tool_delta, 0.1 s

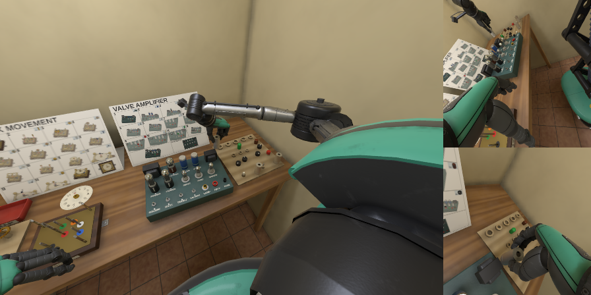R -19 412 504, -1 100 1, 67 0 74, 20, tips 15 30 123, 24 64 125, 6 65 125, -10 41 57, -22 41 51. L -379 426 17, 0 100 0, -62 0 -79, 96, tips 15 12 123, 21 -106 124, 4 -106 125, -13 -107 122, -28 -104 102. Base. Head -37 42. Camera 589, 1 68 73, 100 -1 0

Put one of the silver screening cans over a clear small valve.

R504436493501499494485t502528489i497485494m500485494r500500500l500501499 L500500500 B500500500
